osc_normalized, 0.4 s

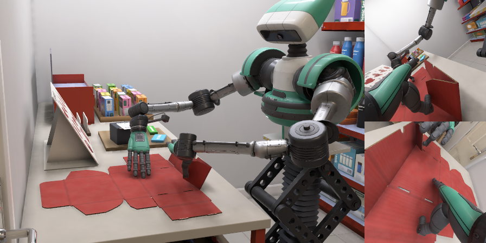R 535 -155 877, 1 -9 -100, 14 99 -9, 96, tips 16 16 107, 27 148 91, 9 155 100, -18 147 95, -38 124 84. L 434 19 934, -9 -46 -89, 18 87 -47, 96, tips 15 -16 107, 27 -143 97, 4 -153 102, -17 -145 97, -38 -124 85. Base. Camera 839 1270 1379, -29 -93 -22, -95 30 1

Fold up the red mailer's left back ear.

[0.000, 0.000, 0.000, 0.000, 0.000, 0.000, -1.00, 0.000, 0.000, 0.000, 0.000, 0.000, 0.000, 0.000, 0.000, 0.000, 0.000, 0.000, 0.000, 0.000, 0.000, 0.000, 0.285, 0.420, 0.057, 0.015, 0.003, 0.436, -1.00, 0.000, 0.000, 0.000, 0.000, 0.000, 0.000, 0.000, 0.000, 0.000, 0.000, 0.000, 0.000, 0.000, 0.000, 0.000, 0.000, 0.000, 0.000]
